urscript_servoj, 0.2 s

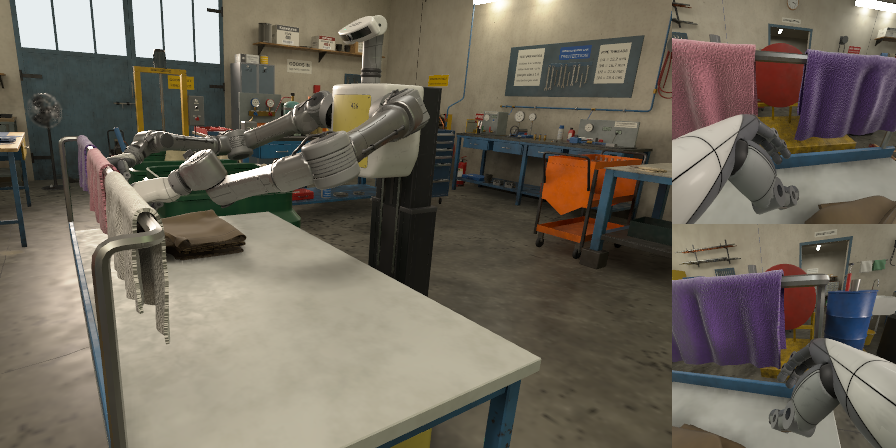R joints 42 52 -34 84 73 -40 38, 800 -304 947, 14 62 -77, 99 -6 13, 40, tips 14 23 134, 25 79 135, 6 79 135, -11 80 131. L joints 66 43 -82 94 13 -38 125, 766 15 943, 23 -60 -76, -97 -17 -16, 40, tips 14 -22 134, 24 -78 135, 6 -79 135, -11 -79 131. Torso joints 720. Base. Camera 880 1209 1236, -49 -83 -26, -86 50 4
servoj([0.7400, 0.9145, -0.5898, 1.4584, 1.2699, -0.6983, 0.6572]) # right
rq_move(157) # right
set_thumb([0.014, 0.023, 0.134]) # right
set_index([0.025, 0.079, 0.135]) # right
set_middle([0.006, 0.079, 0.135]) # right
set_ring([-0.011, 0.080, 0.131]) # right
servoj([1.1447, 0.7506, -1.4283, 1.6444, 0.2295, -0.6707, 2.1869]) # left
rq_move(156) # left
set_thumb([0.014, -0.022, 0.134]) # left
set_index([0.024, -0.078, 0.135]) # left
set_middle([0.006, -0.079, 0.135]) # left
set_ring([-0.011, -0.079, 0.131]) # left
set_torso([0.720])
set_base([0.000, 0.000, 0.0000])

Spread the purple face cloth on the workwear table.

servoj([0.7670, 0.8894, -0.6012, 1.4116, 1.2606, -0.7001, 0.6473]) # right
servoj([1.1602, 0.6955, -1.4290, 1.5331, 0.2627, -0.6193, 2.1539]) # left
set_base([0.000, 0.000, -0.0003])
